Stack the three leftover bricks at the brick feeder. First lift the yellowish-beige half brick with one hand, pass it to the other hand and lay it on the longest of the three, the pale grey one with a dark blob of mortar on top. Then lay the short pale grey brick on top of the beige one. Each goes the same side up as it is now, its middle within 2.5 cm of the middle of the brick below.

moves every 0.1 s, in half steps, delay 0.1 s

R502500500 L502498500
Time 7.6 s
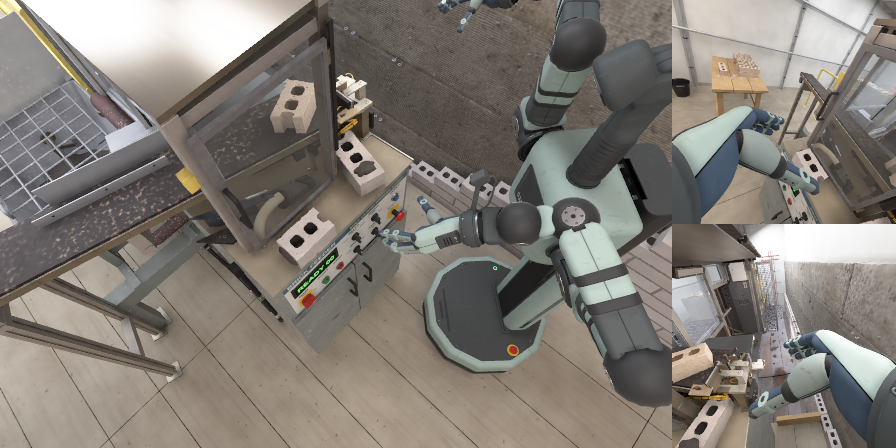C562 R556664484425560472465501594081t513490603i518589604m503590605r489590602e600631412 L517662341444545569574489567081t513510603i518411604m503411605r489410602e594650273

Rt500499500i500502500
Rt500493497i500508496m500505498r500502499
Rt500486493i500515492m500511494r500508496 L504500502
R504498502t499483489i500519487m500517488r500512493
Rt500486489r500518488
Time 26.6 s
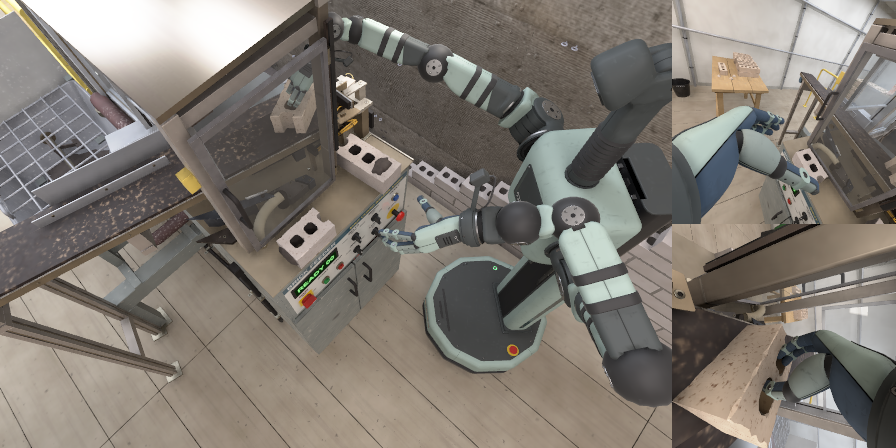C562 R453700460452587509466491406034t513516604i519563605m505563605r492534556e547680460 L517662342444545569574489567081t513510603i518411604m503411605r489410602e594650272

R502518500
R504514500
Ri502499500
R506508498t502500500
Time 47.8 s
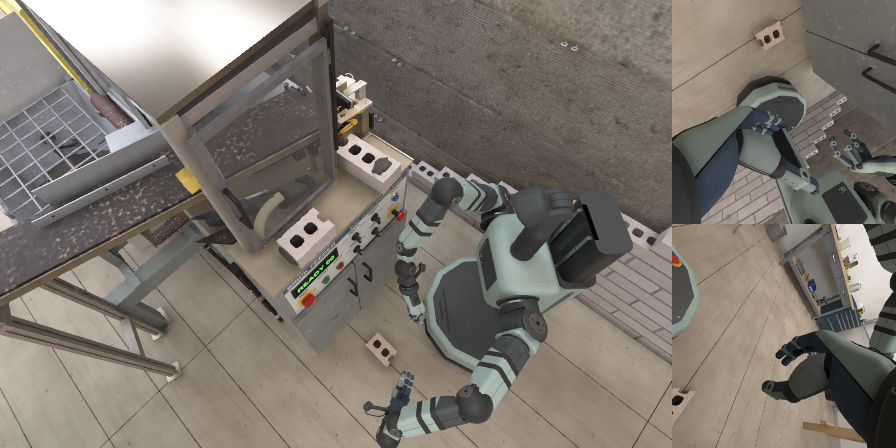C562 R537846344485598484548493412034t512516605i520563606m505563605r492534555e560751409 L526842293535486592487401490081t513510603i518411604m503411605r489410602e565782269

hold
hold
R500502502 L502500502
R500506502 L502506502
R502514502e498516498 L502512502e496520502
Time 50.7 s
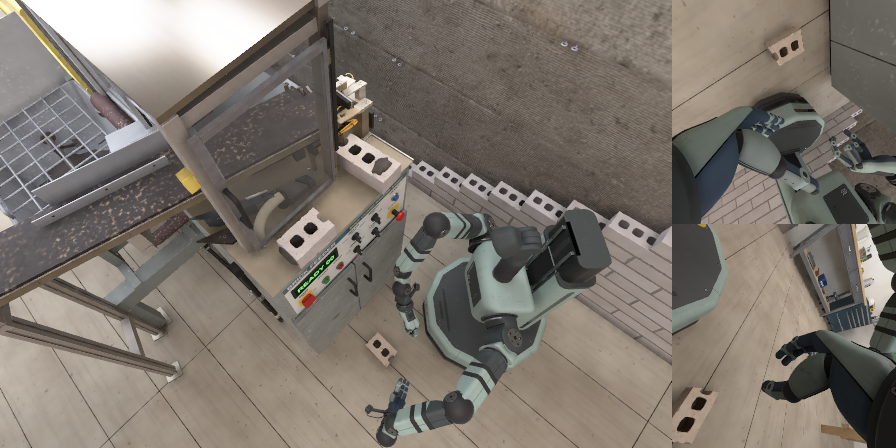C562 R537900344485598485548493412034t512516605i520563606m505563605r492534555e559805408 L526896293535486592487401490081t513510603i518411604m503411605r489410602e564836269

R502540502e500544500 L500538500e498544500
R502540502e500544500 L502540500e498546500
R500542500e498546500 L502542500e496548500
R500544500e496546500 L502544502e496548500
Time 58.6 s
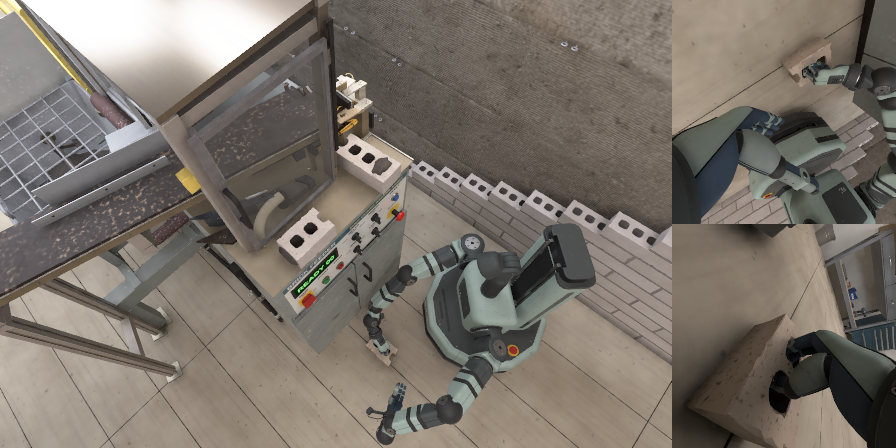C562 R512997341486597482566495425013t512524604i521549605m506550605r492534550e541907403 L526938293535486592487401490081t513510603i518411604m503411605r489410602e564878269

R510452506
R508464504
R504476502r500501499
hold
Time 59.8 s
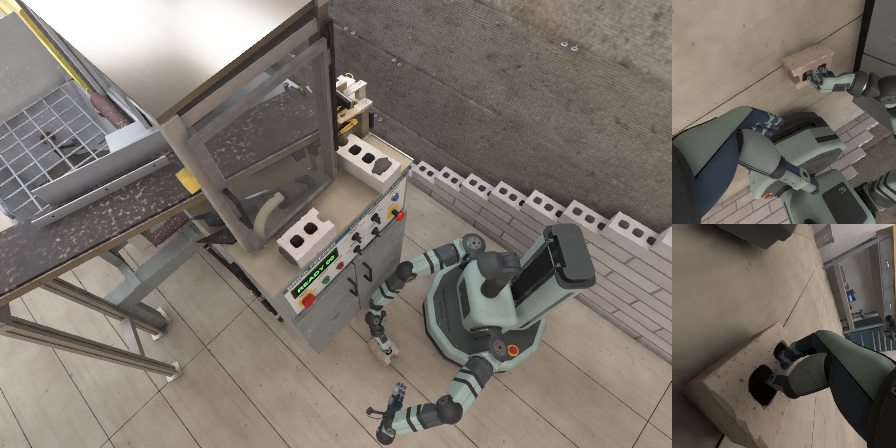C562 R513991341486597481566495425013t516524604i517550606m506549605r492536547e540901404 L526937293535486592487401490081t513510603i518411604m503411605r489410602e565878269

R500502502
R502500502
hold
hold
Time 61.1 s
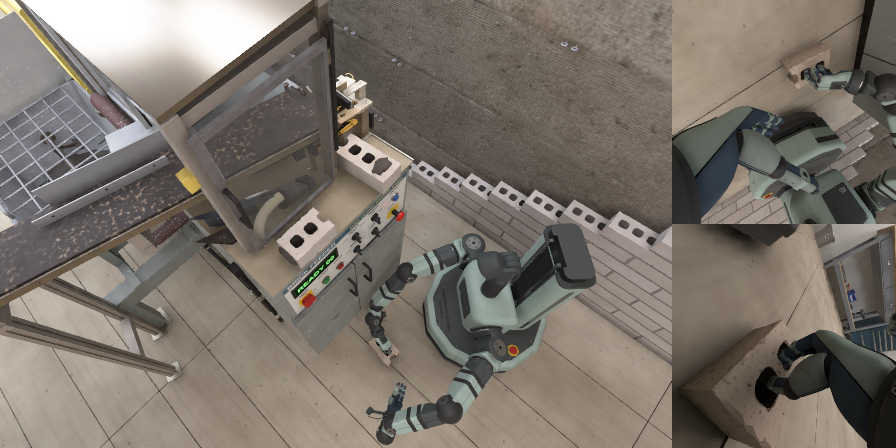C562 R513994341486597481566495425018t514522604i517553606m506552606r492536547e540904403 L526937293535486592487401490081t513510603i518411604m503411605r489410602e564878269

Rt500494500i500507500m500508500r500499502
Rt500496500i501507500r500499504
Rt499499500i501504500m499504500r500498505
Rt499501500r500499505
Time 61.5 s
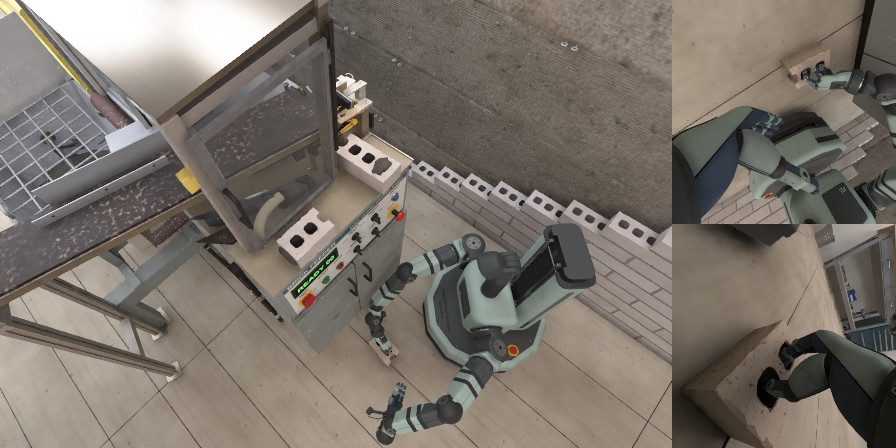C562 R513994341486597481566495425029t514518604i517559606m506559606r492535550e540904403 L526937293535486592487401490081t513510603i518411604m503411605r489410602e564878269

Ri502500499r500500504
Rr500500503
Rt500501500i502500500
hold
hold
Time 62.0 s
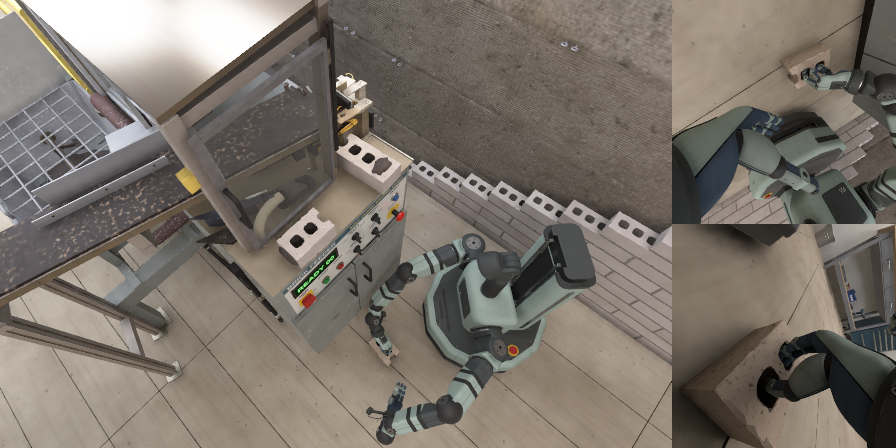C562 R513994341486597481566495425028t513519604i520559605m505559606r492534555e540904403 L526937293535486592487401490081t513510603i518411604m503411605r489410602e564878269

R502504502508506500500
R504510504514510499500
R504512504512508500500
R502512502
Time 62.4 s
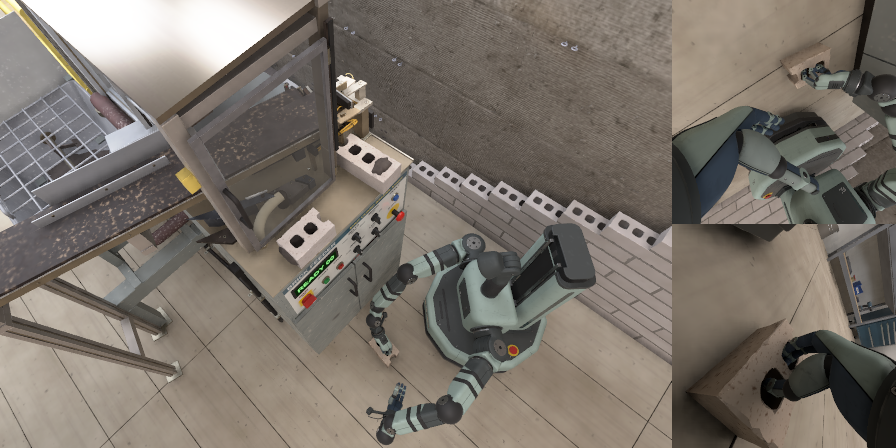C562 R514996342486598488562500422027t513520604i520559606m505559606r492534555e541903401 L526937293535486592487401490081t513510603i518411604m503411605r489410602e564878269

R500510500
R500506500
hold
R502500500
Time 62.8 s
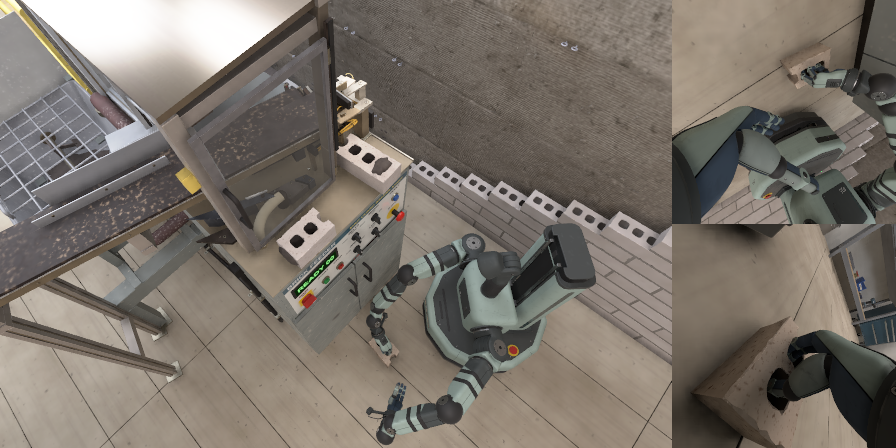C562 R513997342486598489562500422027t513520604i520559606m505559606r492534555e541905401 L526937293535486592487401490081t513510603i518411604m503411605r489410602e564878269

R502500500
hold
Rt500501500i500497499m500498499
Rt500504500i500494500m500494500
Rt500504500
Rt500504500i500496500m500495500
Rt500504500i500494500m500494500
Ri500494500m500499500
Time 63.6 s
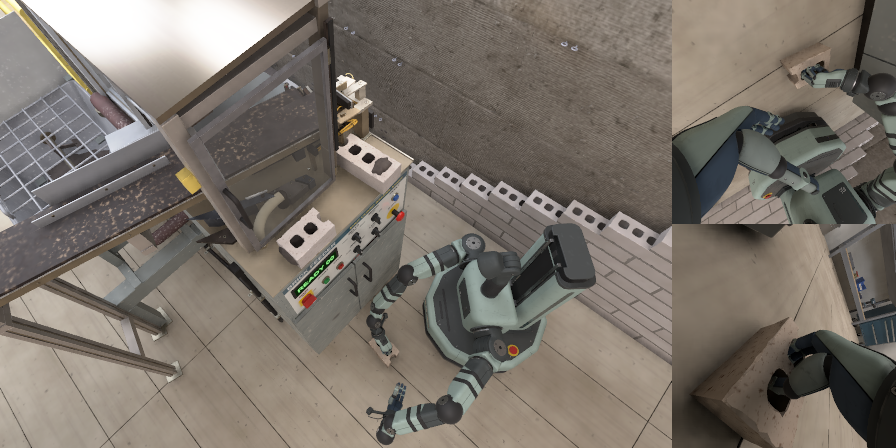C562 R514998342486598489562500422018t513523604i520554606m505553606r492534555e541905401 L526937293535486592487401490081t513510603i518411604m503411605r489410602e564878269

Rt500501500i500499500m500499500
Rt501512497i499495498m500494497r500500499
Rt502523491i498489495m500488494r500500497 L500498500
Rt503530487i498485494m499484492
Rt503525489i498486494m499486493
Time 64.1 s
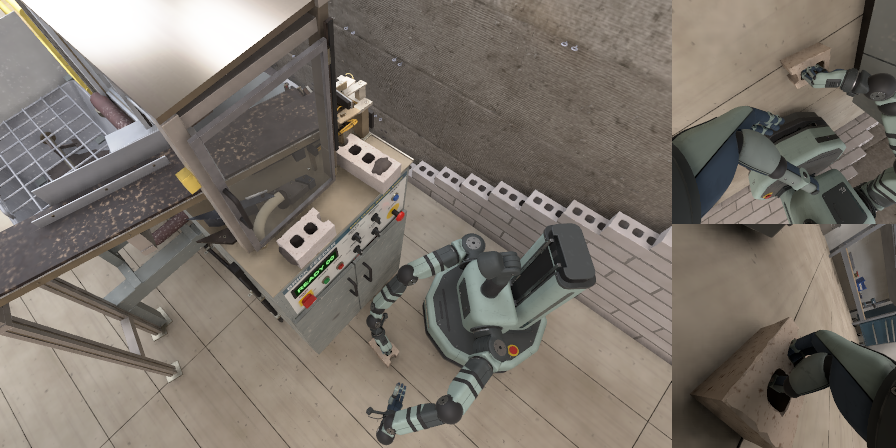C562 R514998342486598489562500422014t513526604i520552605m506552605r492534553e541905401 L526937293535486592487401490081t513510603i518411604m503411605r489410602e564878269

Rt503527487i498485493m499485492r500500498
Ri498485494r500500498
Rr500500498
Rt503527488r500500498
hold
Rr500501498
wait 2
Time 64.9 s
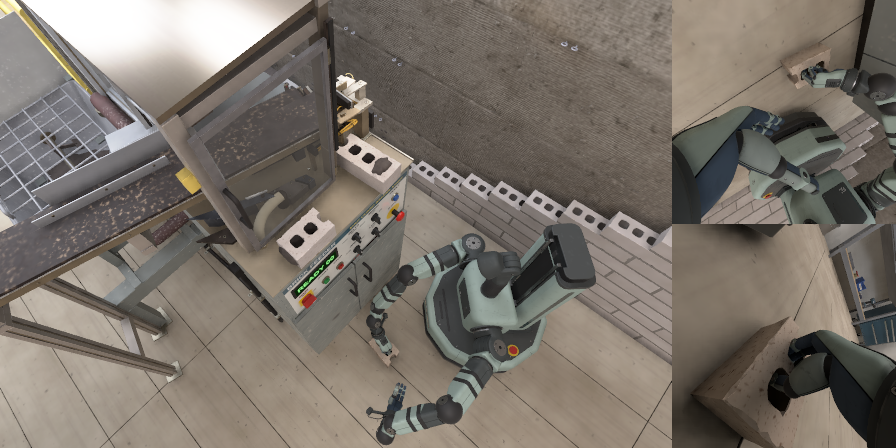C562 R514998342486598489562500422013t513526604i520552605m506552605r492535548e541905401 L526937293535486592487401490081t513510603i518411604m503411605r489410602e564878269

hold
Rr500501499
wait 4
R502492502
R504484504
R508472504
R508462504
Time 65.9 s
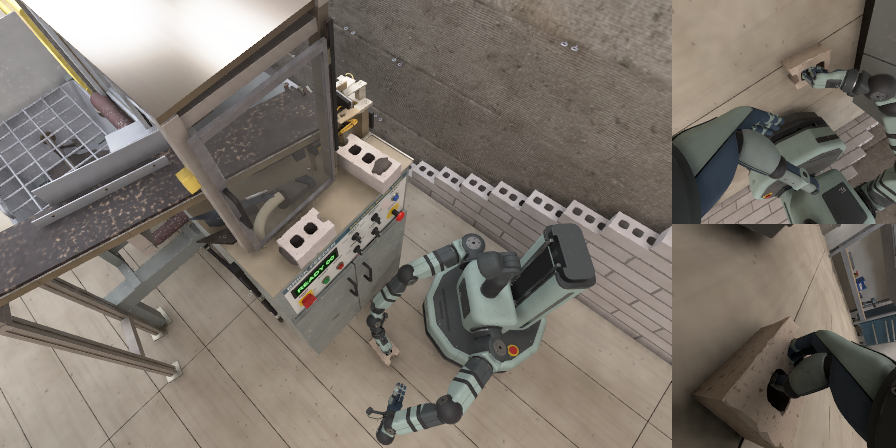C562 R514997342486598489562500422013t513526604i520552605m506552605r492536547e541904401 L525937293535486592487401490081t513510603i518411604m503411605r489410602e564878269

R504456502
R504456502
R504468500
R502480500
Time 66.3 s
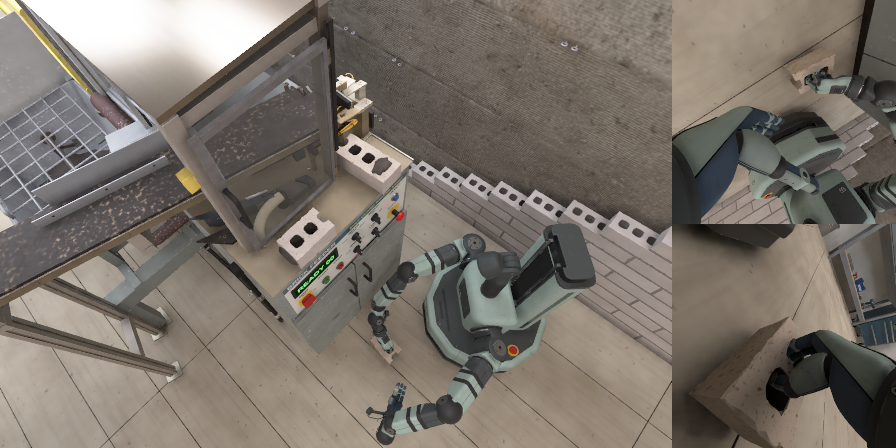C562 R516992343486598489562500422013t514526604i520552605m506552605r492536547e541896402 L526937293535486592487401490081t513510603i518411604m503411605r489410602e564878269

hold
hold
hold
hold
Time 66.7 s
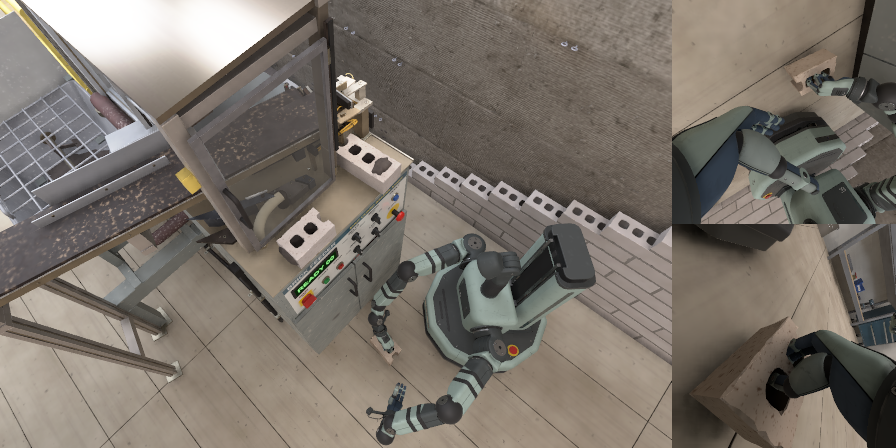C562 R516990343486598489562500422013t514526604i520552605m506552605r492536547e541895402 L526937293535486592487401490081t513510603i518411604m503411605r489410602e564878269

R504482500
R510472500e496476508
R516462499e497464514
R520454499
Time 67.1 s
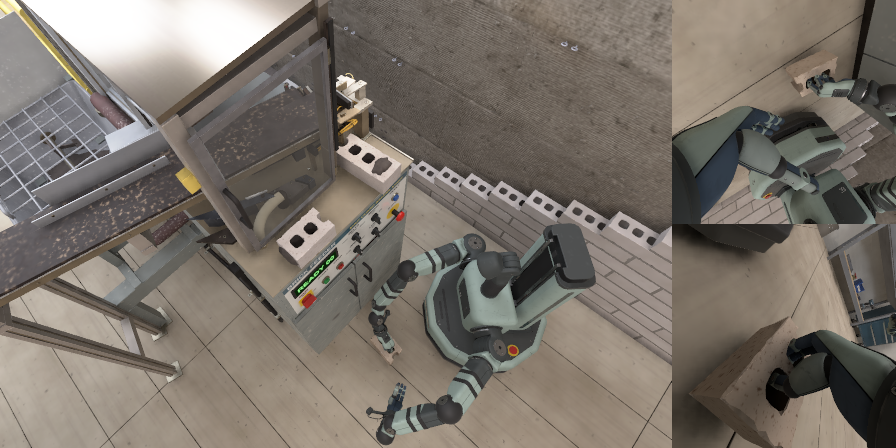C562 R517988343486598489562500422013t514526604i520552605m506552605r492536547e541893402 L526937293535486592487401490081t513510603i518411604m503411605r489410602e564878269

R522442499500498500500
R526432499500496500500
R530422499500494500500e511434516
R530412499500492500500e511436518
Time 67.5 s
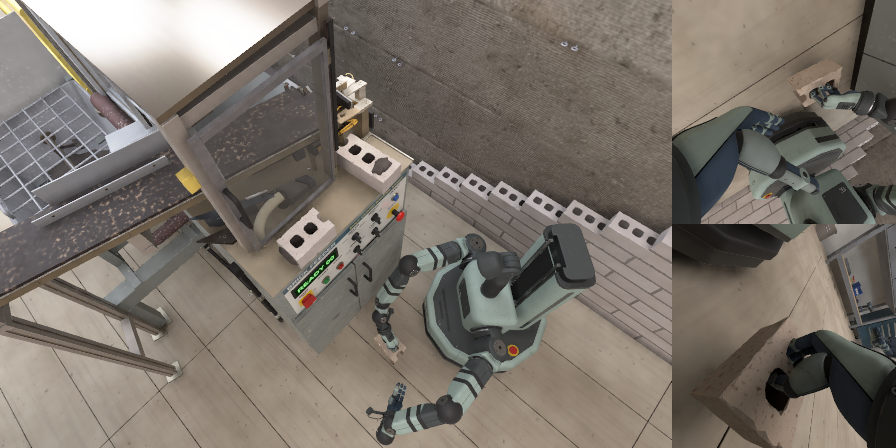C562 R522977343486598488564500423013t514526604i520552605m506552605r492536547e543879405 L526937293535486592487401490081t513510603i518411604m503411605r489410602e564878269

R530404501500488500500
R528402501502486500500
R528400501502486500500
R526398499500486500500
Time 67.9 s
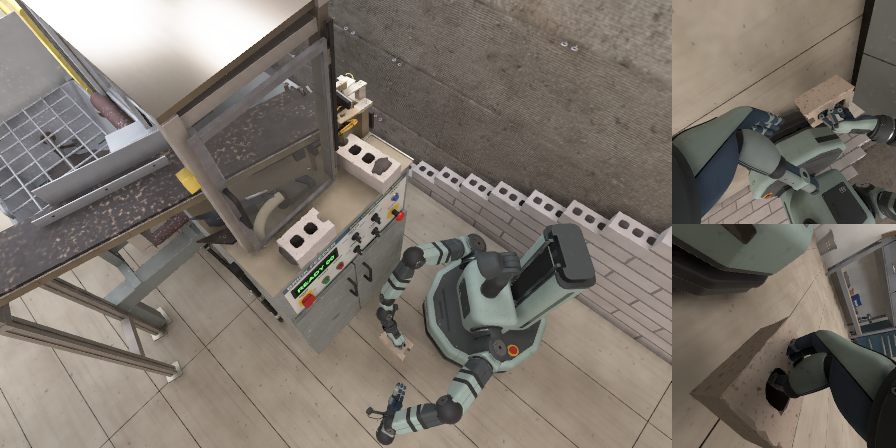C562 R528958342487598488570500429013t514526604i520552605m506552605r492536547e548864407 L526937293535486592487401490081t513510603i518411604m503411605r489410602e564878269

R526400501500484498500
R526398501500482498500
R528400503500478500500
R530408505500472500500
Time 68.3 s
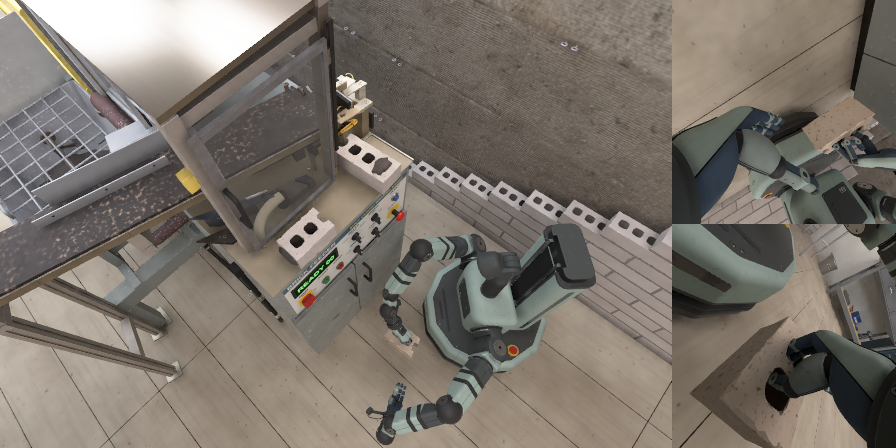C562 R534939342489598486579500438013t514526604i520552605m506552605r492536547e554853410 L526937293535486592487401490081t513510603i518411604m503411605r489410602e564878269

R526424509500468500500
R522442511500466500500 L500498504
R521462513502466500500 L501494516502504500500
R519474515502464500500 L499490532502510502500
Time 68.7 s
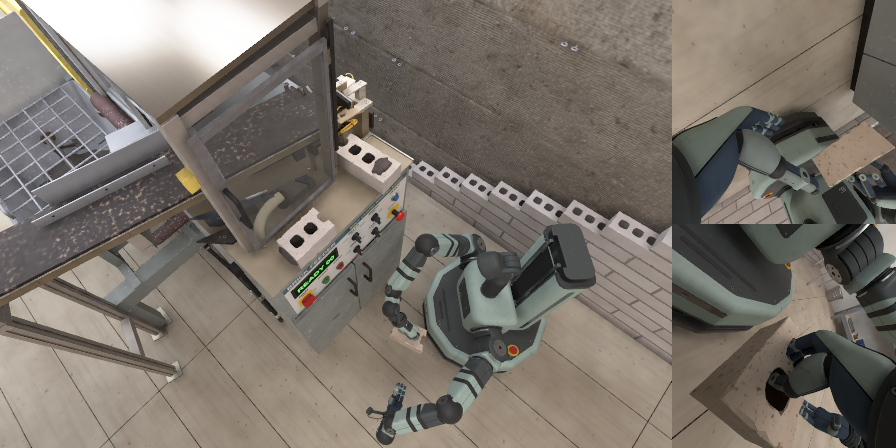C562 R539926343492598484590500456013t514526604i520552605m506552605r492536547e556850411 L525937293535486592487401490081t513510603i518411604m503411605r489410602e564878269

R517482515500464500500 L498486548502516502500
R515486515500464500500 L494482560502522502500
R515488515500464500500 L495478574502526502500
R515486517502466500500 L495476584504528502500
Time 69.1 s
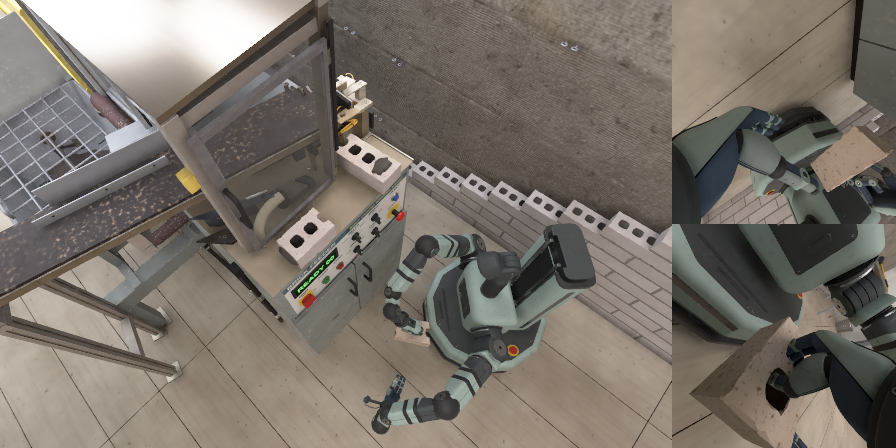C562 R543924346496599483598501481013t514526604i520552605m506552605r492536547e556851410 L525935302546484588487401489081t513510603i518411604m503411605r489410602e561876273

R515486515502466500500 L494476592504530502500
R515486513500466500500 L494476594504530502500
R513486514500470498500 L496476590504528504500
R511486514500474500500 L497478582504524504500
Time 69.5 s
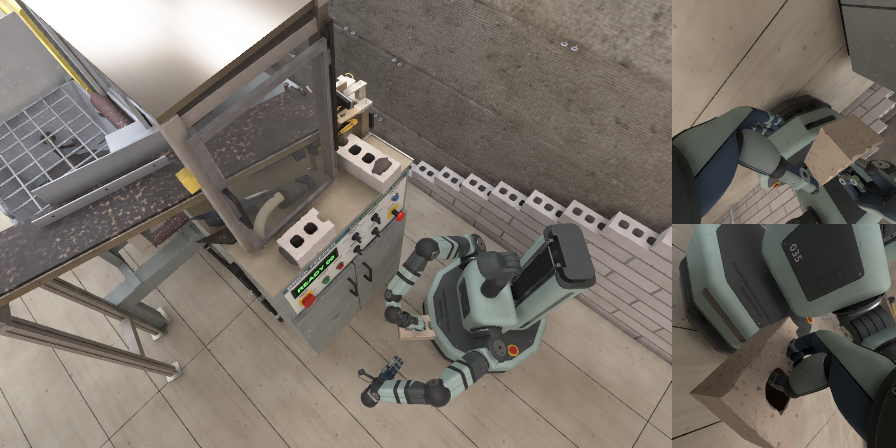C562 R546923350501599483600500510013t514526604i520552605m506552605r492536547e556852407 L524930323566483573486402490081t513510603i518411604m503411605r489410602e553873286

R510488512500478500500 L497482572504520502500
R510488508502482500500 L498484560502516502500
R508490506502488500500 L500486546502512502500
R506490506500490500500 L499488534502510502500
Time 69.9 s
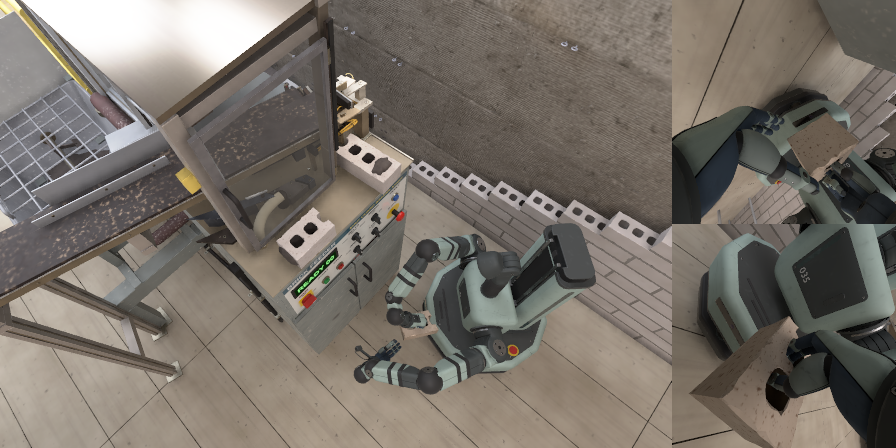C562 R548922352504599485597500524013t514526604i520552605m506552605r492536547e557852405 L524926337576482563486402489081t513510603i518411604m503411605r489410602e549872294

L499494518
hold
hold
L502498500
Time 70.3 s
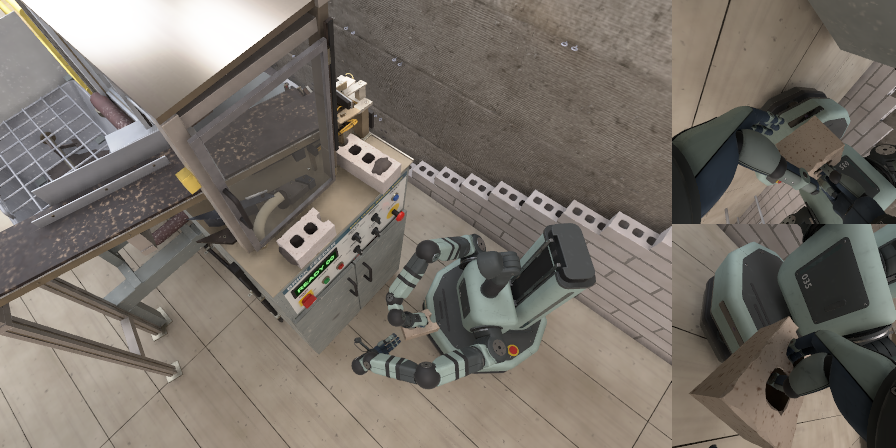C562 R548922352505599485596500528013t514526604i520552605m506552605r492536547e557852405 L523925340578482560486402489081t513510603i518411604m503411605r489410602e548872296

hold
L506498506
L514500511
L527500519500502500500
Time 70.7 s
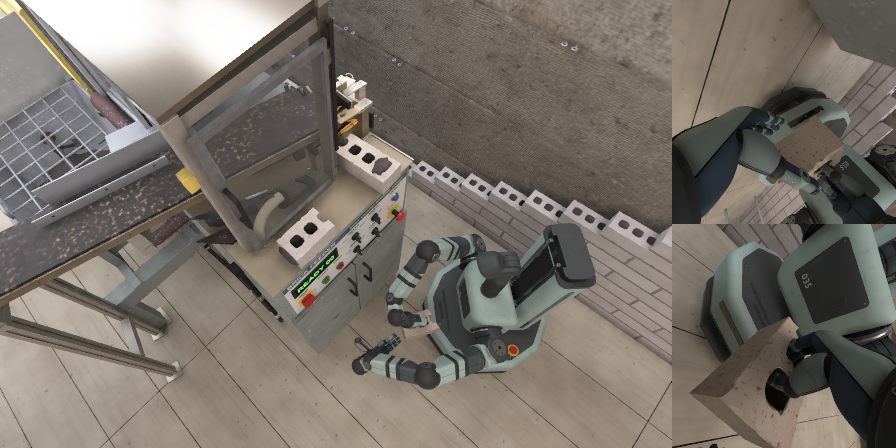C562 R548922352505599485596500527013t514526604i520552605m506552605r492536547e557852405 L524926341578482560486402489081t513510603i518411604m503411605r489410602e549872295

L537500525
L539500529498502498500
L535500525
L527500519
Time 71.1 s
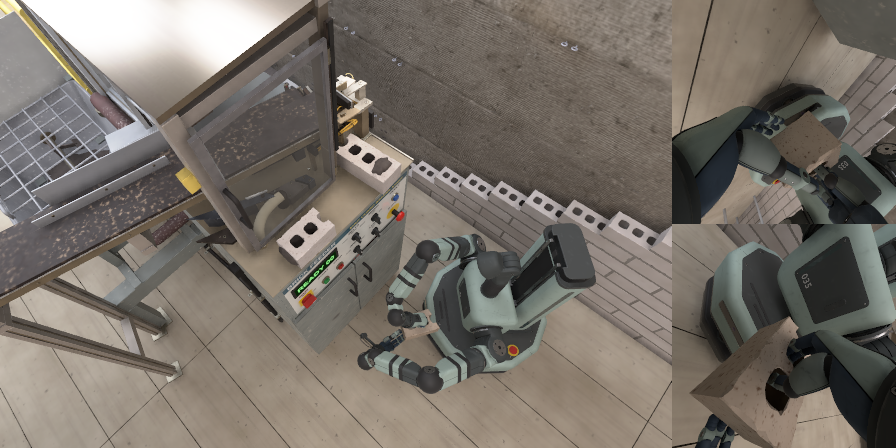C562 R548922352505599485596500527013t514526604i520552605m506552605r492536547e557852405 L531926346579482559485402490081t513510603i518411604m503411605r489410602e550872291

L521498513
L512498510
hold
L502498502
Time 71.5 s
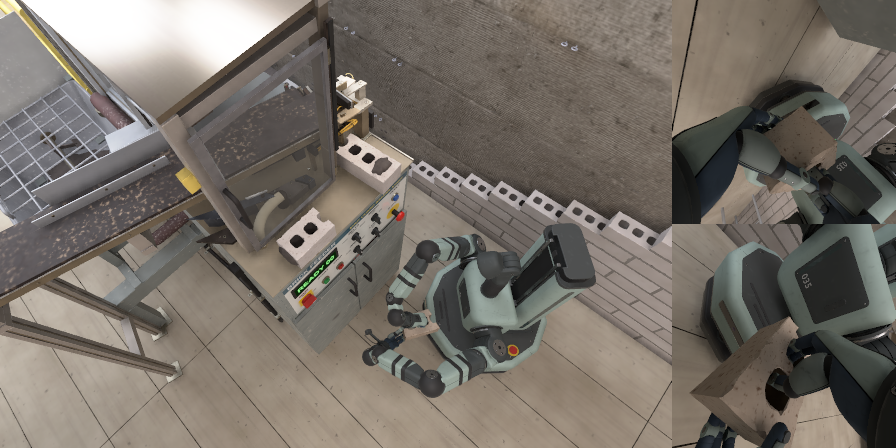C562 R548922352505599485596500527013t514526604i520552605m506552605r492536547e557852405 L535926348578482559485402490081t513510603i518411604m503411605r489410602e551872289

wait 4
L500498500
hold
L500498500
hold
hold
Lt500499501i500502501m500502500r500502500
Lt500496501i500505501m500505500r500505500
Lm500505500r500505500
Lt500494501i500505500m500505500r500505500
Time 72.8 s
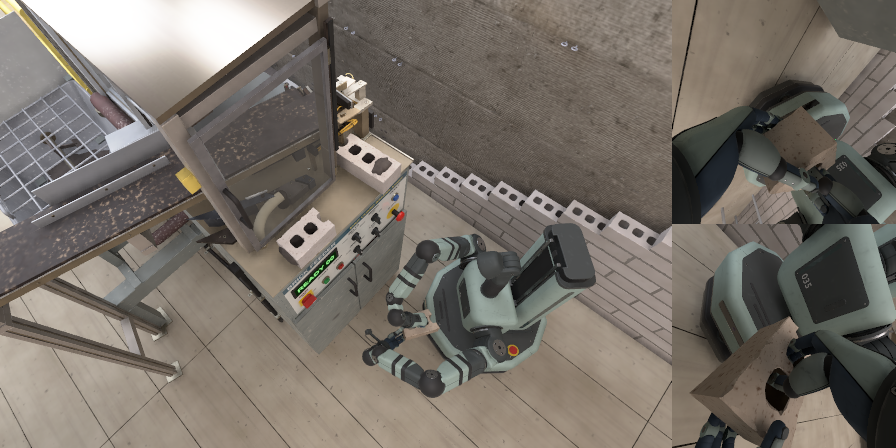C562 R548922352505599485596500527013t514526604i520552605m506552605r492536547e557852405 L535926348578482559485402490080t513507604i518416605m503415605r490414602e551872289

Lt500493500i500505500m500505500r500505500
Li500505500m500505500r500505500
Lt500496500i500505500m500505500r500505500
Lt500494500i500505500m500505500r500505500
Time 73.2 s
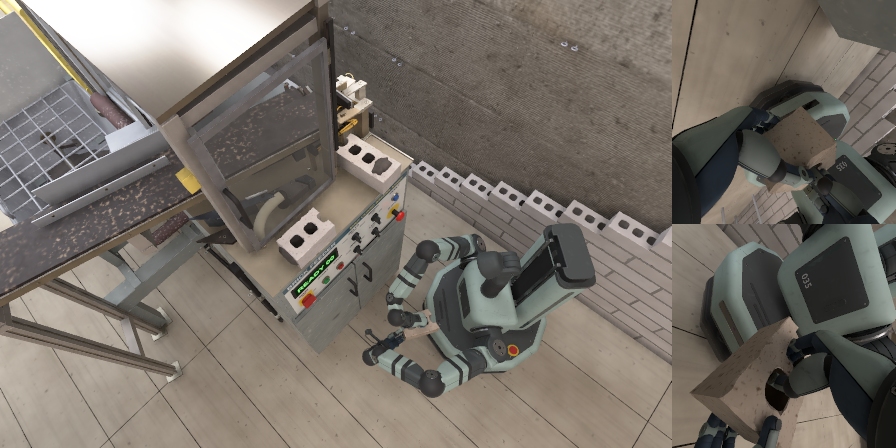C562 R548922352505599485596500527013t514526604i520552605m506552605r492536547e557852405 L535926348579482559485402490068t513501604i518421605m503421605r490420602e551872289

Lt500499500i500499500m500505500r500505500
Li500499500m500505500r500500501
Lt500493501i500504501m500501500r500501500
Lt500479500i500512501m500503500r500502500
Lt501468497i500518500m500507499r500504500
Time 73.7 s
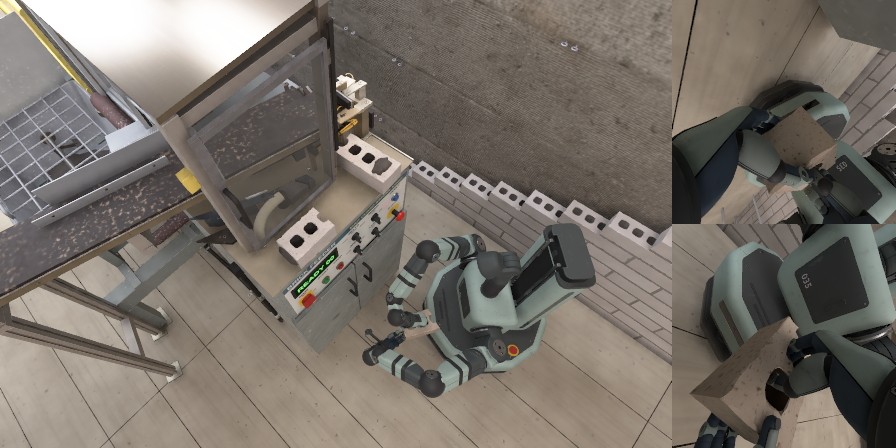C562 R548922352505599485596500527013t514526604i520552605m506552605r492536547e557852405 L535926348579482559485402490065t513500604i518422605m503424605r489421602e551872289

Lt501465495i499520499m500510499r500506500
Li499521499
hold
Lm501510499
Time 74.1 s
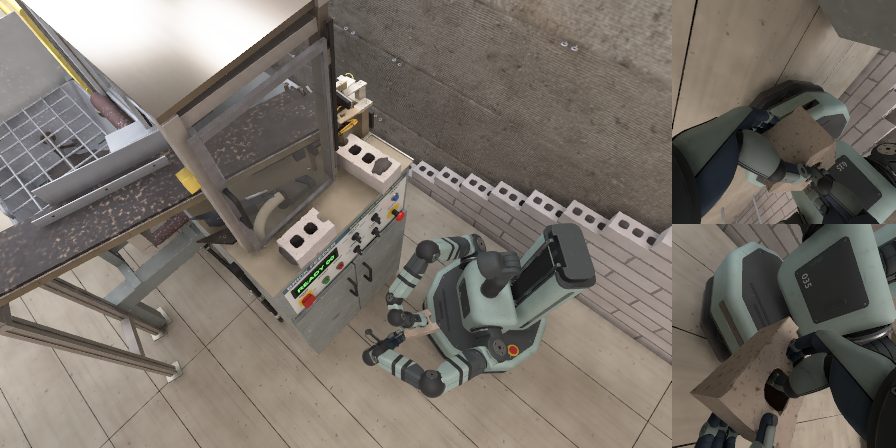C562 R548922352505599485596500527013t514526604i520552605m506551605r492536547e557852405 L535926348578482559485402490062t513497604i517422605m503424605r489421602e551872289

Lt501468495r501507500
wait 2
R500488502
R500484502e500488506 L500492500e496498504
R502478502e502482504 L500486500e496490504
R502470502e500476502 L502478500e496482502
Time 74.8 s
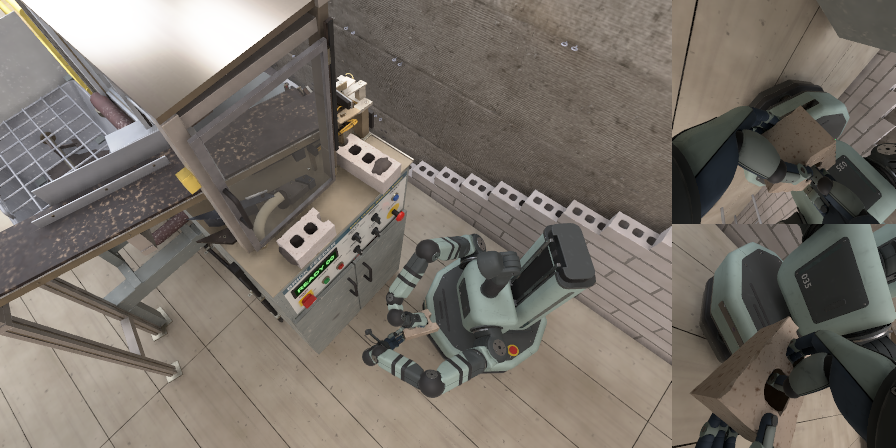C562 R548920352505599484596500527013t514526604i520552605m506551605r492536547e557850406 L534925348578482559485402490062t514497604i517422605m503424605r490421602e551871289

R502466502e500474502 L502474500e498476502
R502458502e498466502 L500466500e498470502
R502452502e498462502 L500460500e498464502
R500446502t501528487m499486493r500501499e498458504 L500454500e498460502
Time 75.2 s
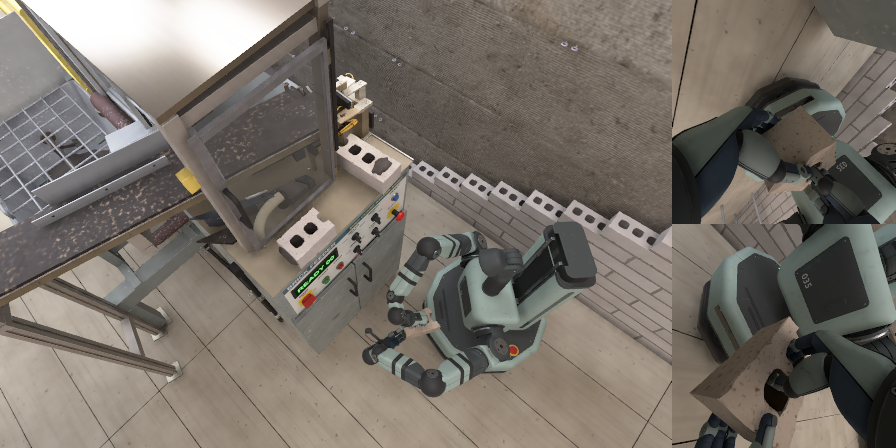C562 R548914352505599484596500527013t514525604i520551605m506551605r492536547e557843406 L535918348578482559485402490062t514497604i517422605m503424605r490421602e551864289

R502440502e498456506 L502448500e500456502
R502438502e498456508 L502446502e500456502
R502440502e498458506 L502450502e498458502
R500448502e498460502 L500456500t500468495i500521499e498460504
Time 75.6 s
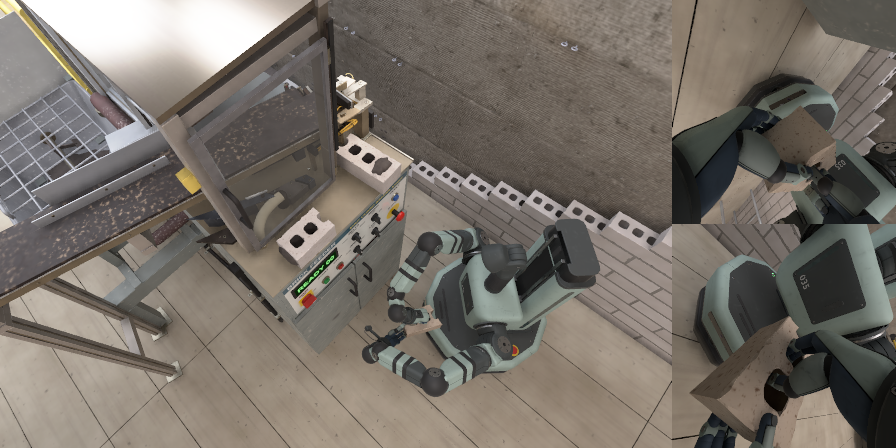C562 R548903352505599484596500527013t514526604i520551605m507551605r492537546e557834406 L535907348578482559485402490062t513497604i517422605m503424605r490421602e552854289

R500452502e498458502 L500458500e496460504
R502450502e498458502 L502458502e496460504
R502446502e498458504 L502454502e498460502
R502448502e498460502 L500456500e498460502
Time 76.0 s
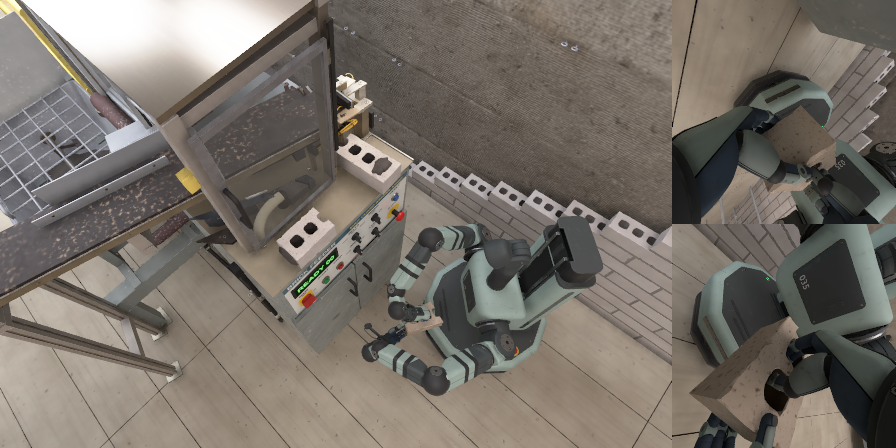C562 R548895352505599485596500527013t514526604i520551605m507551605r492537546e557827406 L535899348578482559485402490062t513497604i518422605m503424605r490421602e552848289

R502450502e498460502 L500458500e496462502
R502450502e498460502 L502458500e496462502
R502450502e498458502 L502458502e496462504
R502446502e498456504 L502454502e498458504
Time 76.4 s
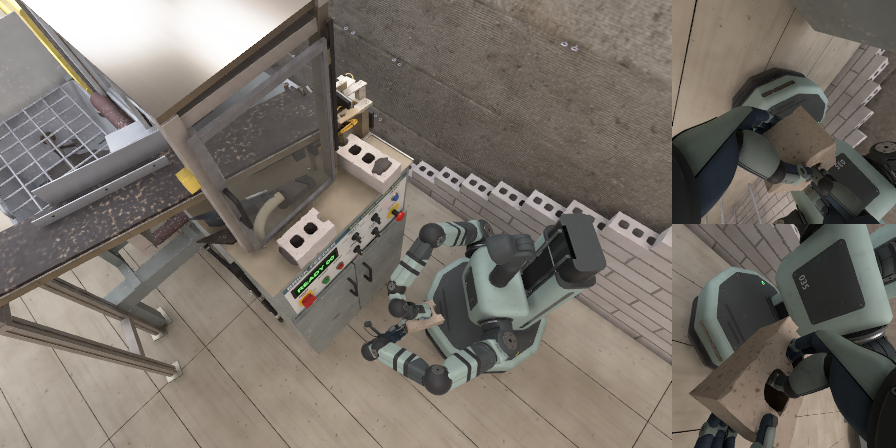C562 R548886352505599485596500527013t514525604i520551605m507551605r492537546e557819406 L535891348578482559485402490062t513497604i518422605m503424605r490421602e552839289

R502448502e498458502 L500456502e498460504
R502450502e498460502 L502458500e498460502
R500452502e498460502 L502458500e496462502
R502450502e498460502 L502458500e496462504
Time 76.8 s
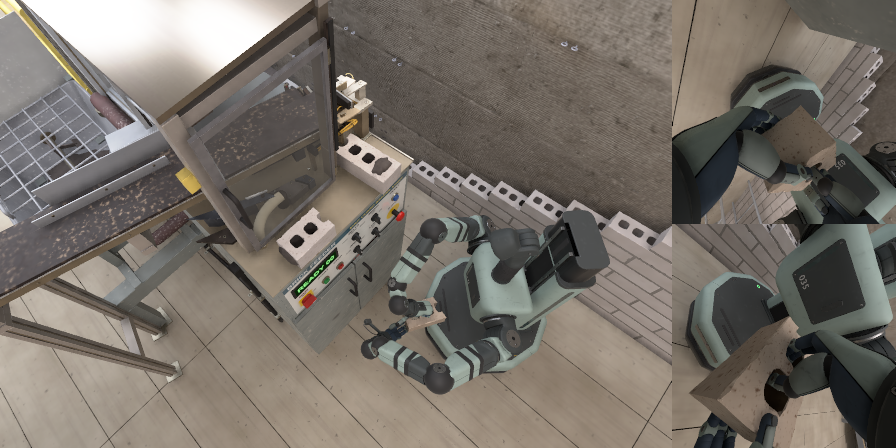C562 R548876352505599485596500527013t514526604i520551605m507551605r492537546e557807406 L535881348578482559485402490062t513497604i518422605m504424605r490421602e552828289

R502450504e498460502 L502458502e496462504
R502448504e498460504 L500454502e498460502
R502450502e498460502 L500458502e498462502
R502448502e498460502 L502456500e498460504
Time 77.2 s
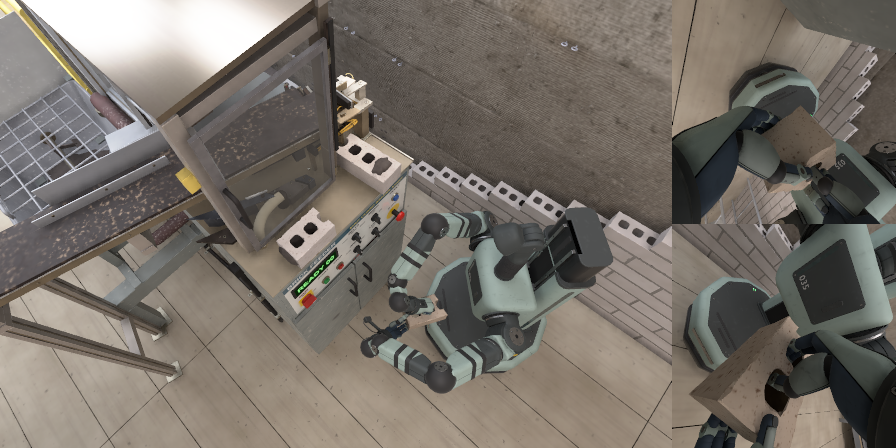C562 R548868352505599484596500527013t514525604i520551605m507551605r492537546e557801406 L534873348578482559485402490062t513497604i518422605m504424605r490421602e552821289

R502450502e498460502 L502458500e496462504
R502450502e498460502 L502458502e496462504
R502450502e498460502 L502458502e496462504
R502448502e498460504 L502456502e498460504
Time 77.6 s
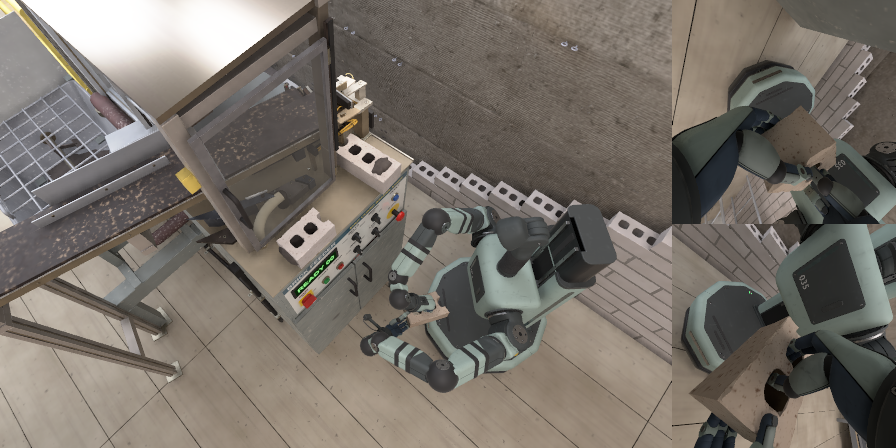C562 R548859352505599485596500527013t514525604i520551605m507551605r492537546e557790406 L535863348578482559485402490062t513497604i518422605m504424605r490421602e552810289

R502448504e498460504 L502456502e498460504
R502452504e498460502 L502460500e496462504
R502450502t502528487i497486494e498460500 L502458500e496462504
R502448502e498460502 L502456502e496460504
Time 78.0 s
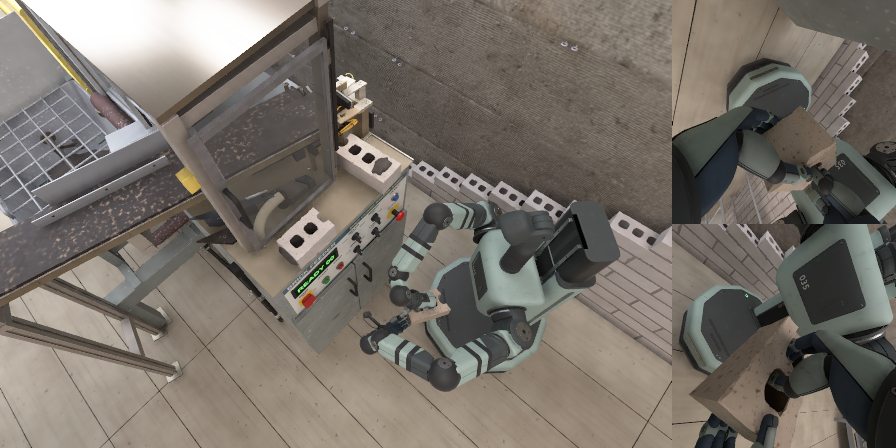C562 R548850352505599485596500527013t514525604i520551605m507551605r492537546e557781406 L535854348578482559485402490062t513497604i518422605m504424605r490421602e552801289

R502448502e498460502 L502456502e498460504
R502448502e498460504 L502456502e498460504
R502450502e498460504 L502456502e498460504
R502448504e498460504 L502456502e498460504
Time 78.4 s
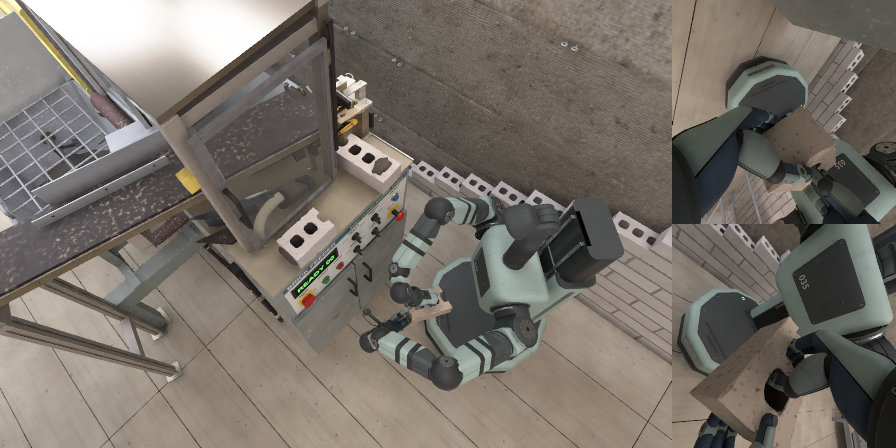C562 R548841352505599485596500527013t514525604i520551605m507551605r492537546e557772406 L534845348578482559485402490061t513497604i518422605m504424605r490421602e552792289

R502448504e498460502 L502456502e498460504
R502450502e498460500 L502458500e496462504
R502450502e498460502 L502458500e496460504
R502450502e498460502 L502458502e496460504
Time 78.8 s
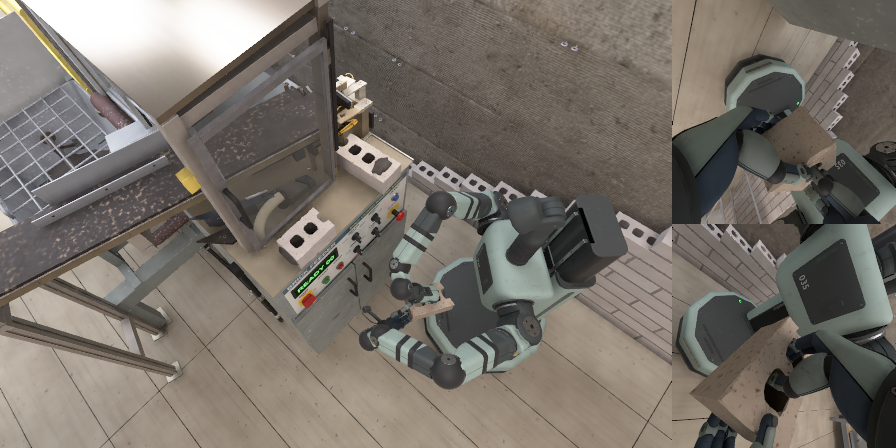C562 R548832352505599485596500527013t514525604i520551605m507551605r492537546e557763406 L534836348578482559485402490062t513497604i518422605m504424605r490421602e552783289

R502450504e498460502 L502458502e496462504
R502454504e498460500 L502462502t502467496r499507501e496464504
R502460504e498462498 L502468502e494466504
R502468502e498470498 L502474502e494474504
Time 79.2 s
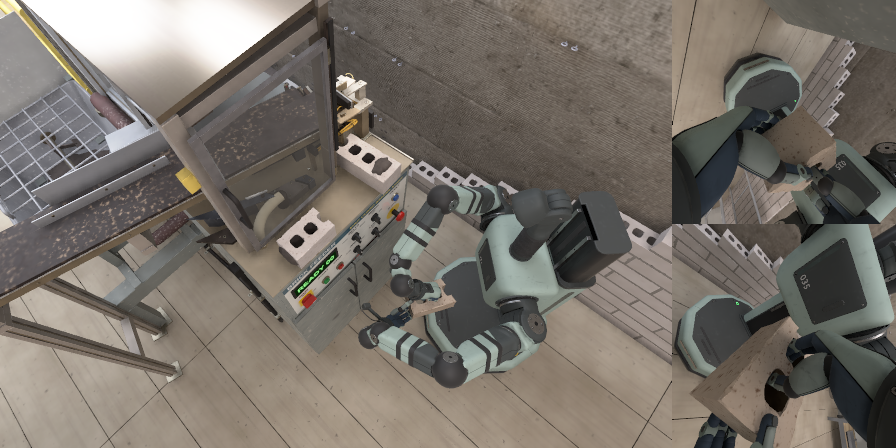C562 R548824352505599485596500527013t514525604i520551605m507551605r492537546e557754406 L534829348578482559485402490062t513497604i518422605m504424605r489421602e551775289

R502474502e498484496 L502480502e496484504
R502480502e498496500 L502488502
Re498500504
hold
